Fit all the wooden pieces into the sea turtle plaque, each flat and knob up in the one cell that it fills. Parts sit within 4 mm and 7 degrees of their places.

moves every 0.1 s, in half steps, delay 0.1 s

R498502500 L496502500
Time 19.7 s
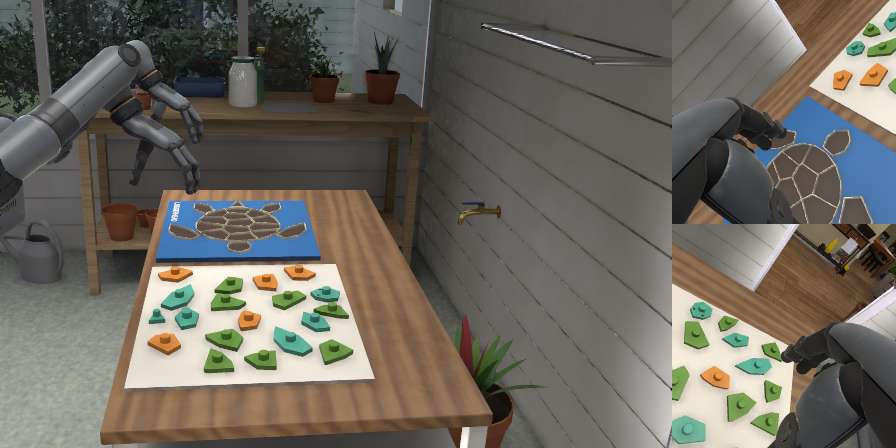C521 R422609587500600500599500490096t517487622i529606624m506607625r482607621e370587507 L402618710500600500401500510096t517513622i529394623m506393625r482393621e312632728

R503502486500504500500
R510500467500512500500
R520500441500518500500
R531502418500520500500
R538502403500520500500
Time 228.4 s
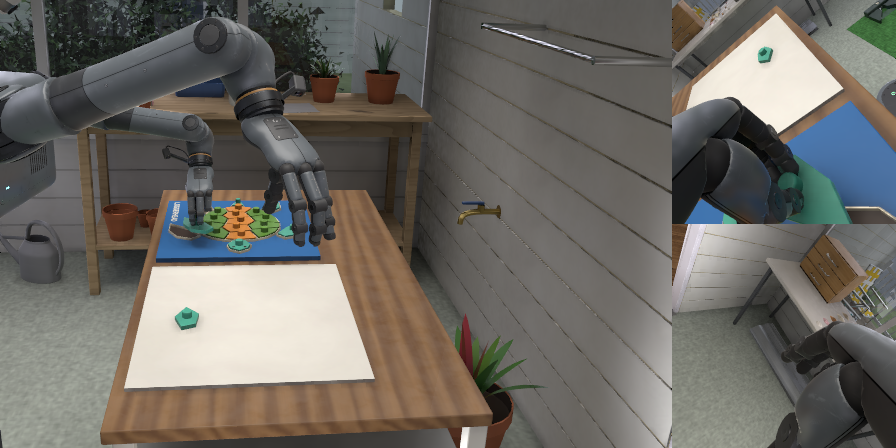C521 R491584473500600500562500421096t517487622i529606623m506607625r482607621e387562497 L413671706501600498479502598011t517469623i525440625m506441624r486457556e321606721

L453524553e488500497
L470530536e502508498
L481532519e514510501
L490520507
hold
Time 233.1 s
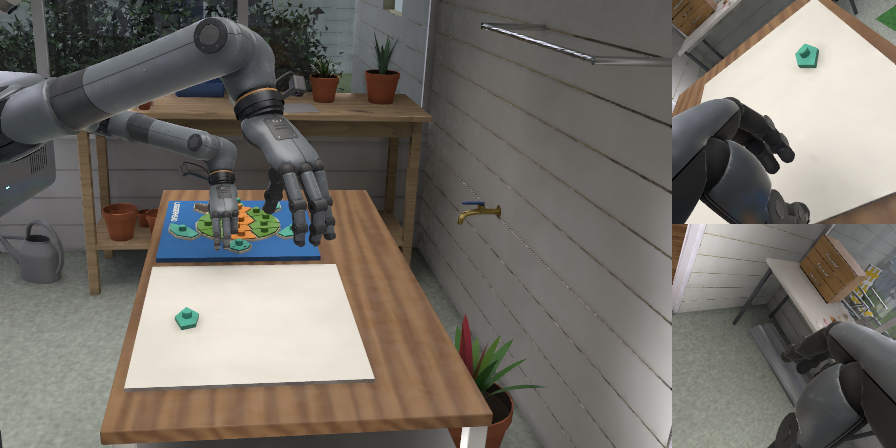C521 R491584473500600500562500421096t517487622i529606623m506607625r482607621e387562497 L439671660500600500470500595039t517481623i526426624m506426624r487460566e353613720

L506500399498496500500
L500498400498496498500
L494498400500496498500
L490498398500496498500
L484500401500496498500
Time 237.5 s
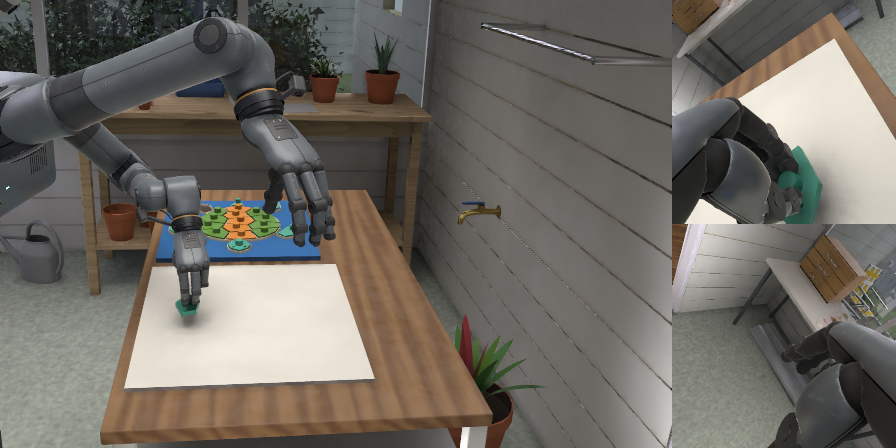C521 R491584473500600500562500421096t517487622i529606623m506607625r482607621e387562497 L431676598500600501461499592011t516468623i525439625m506441624r487459558e373638695

L535482578500492500500
L538490592500492500500
L536498600500492500500
L535502606500492500500
L531502606500492498500
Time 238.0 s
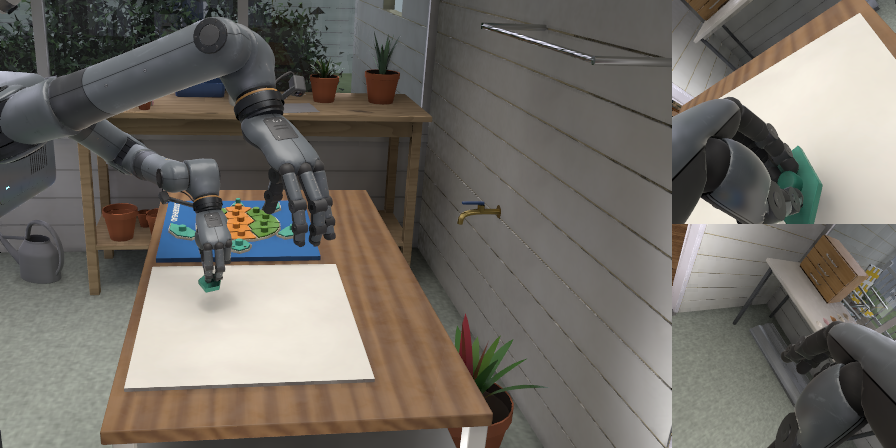C521 R491584473500600500562500421096t517487622i529606623m506607625r482607621e387562497 L441672622500600500454500589011t516468623i525439625m506441624r487458557e366626709

L525502607500492498500e474470530
L519504607500492500500
L515504609500492500500
L511502612500492500500
L507502612500492500500
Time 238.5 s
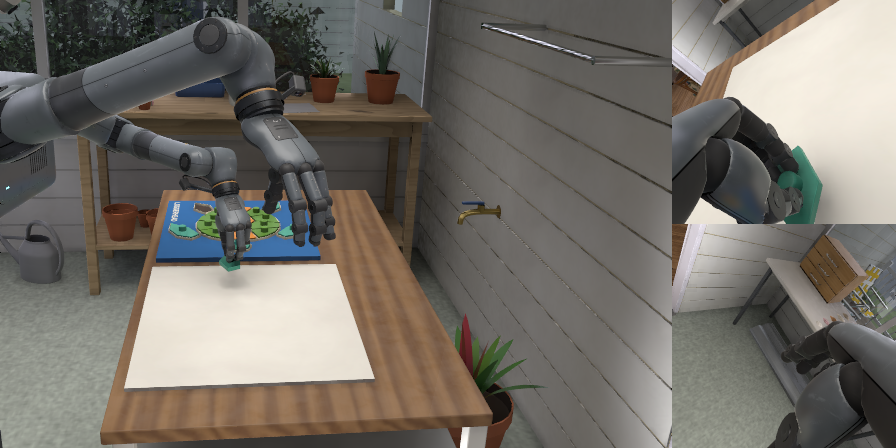C521 R491584473500600500562500421096t517487622i529606623m506607625r482607621e387562497 L447672652501600499448501585011t516468623i525439625m506441624r487458557e355616718

L503502610500492500500
L497502610502492500500
L493502611502492500500
L487502611500492502500
L483502611500492502500
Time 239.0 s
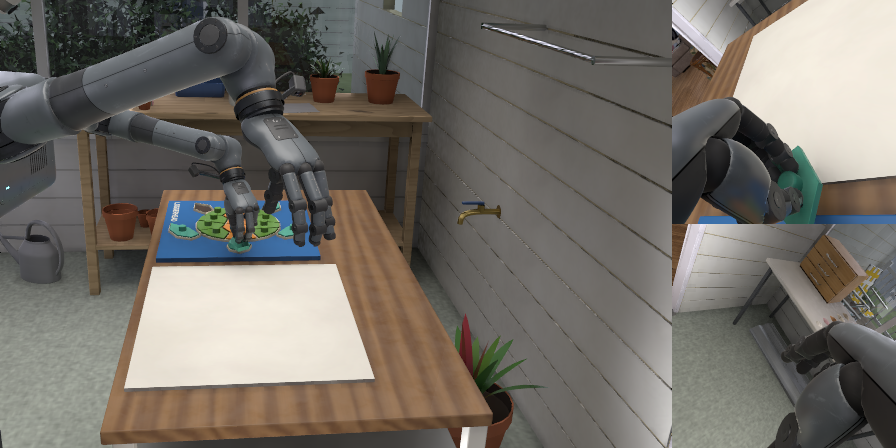C521 R491584473500600500562500421096t517487622i529606623m506607625r482607621e387562497 L447672683502600500441501581011t516468623i525439625m506441624r487458557e346609722

L479502610500492500500
L475502608500494500500
L470502606500494500500
L467502606500492500500
L462502605502492500500
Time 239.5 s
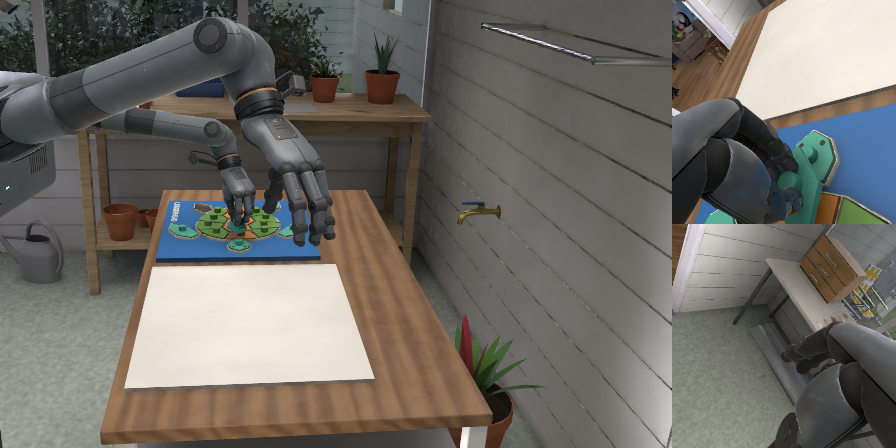C521 R491584473500600500562500421096t517487622i529606623m506607625r482607621e387562497 L442672710502600499437502577011t516468623i525439625m506441624r487458557e339608722

L458502603502492500500
L454502601500492500500e496496500
L450502599500492500500e500494502
L446500598500492500500e500496500
L442500594500492500500e502498500
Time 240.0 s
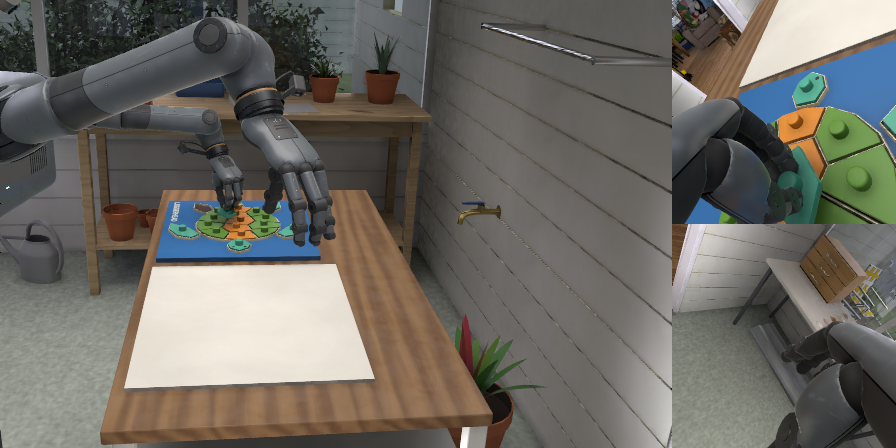C521 R491584473500600500562500421096t517487622i529606623m506607625r482607621e387562497 L429672741503600499430503572011t516468623i525439625m506441624r487458557e333608722

L438502592500492502500
L437502586500492502500
L442508572
L453518555502496500500
L468528536
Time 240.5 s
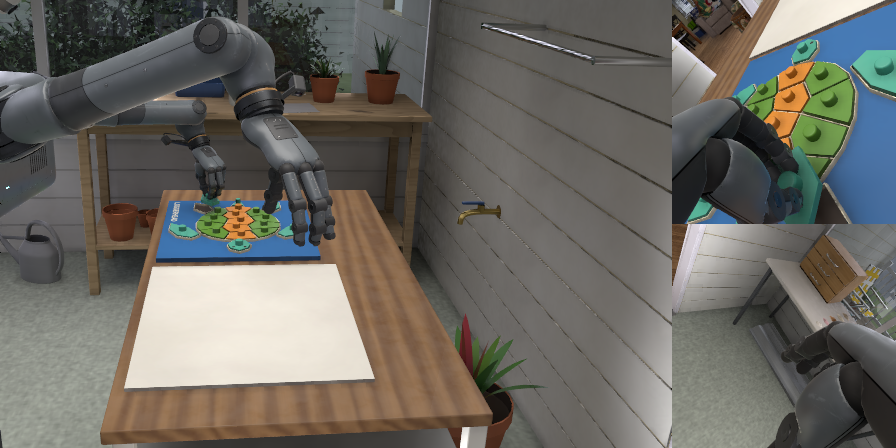C521 R491584473500600500562500421096t517487622i529606623m506607625r482607621e387562497 L413673764503600499426503567011t516468623i525439625m506441624r487458557e333608722

L481530519
L490520507
L496506500500500500500
hold
hold
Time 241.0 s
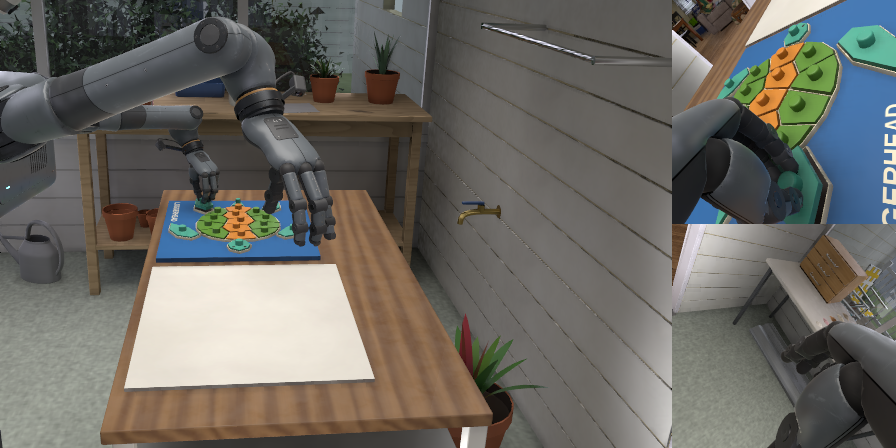C521 R491584473500600500562500421096t517487622i529606623m506607625r482607621e387562497 L409678768503600499425503566011t516468623i525439625m506441624r487458557e335610722

hold
hold
L498500496
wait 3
L498504498
L498508496
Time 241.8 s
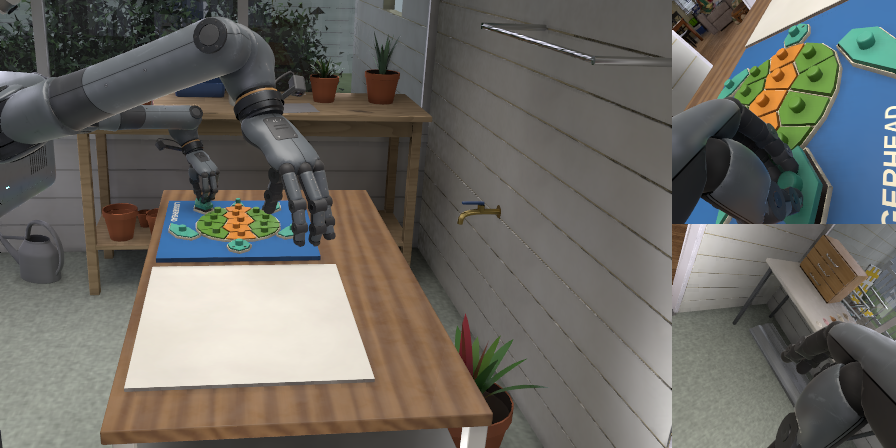C521 R491584473500600500562500421096t517487622i529606623m506607625r482607621e387562497 L410678768503600499425503566011t516468623i525439625m506441624r487458557e335610722

L498512496
L498514498
L498512498
L498510498
hold
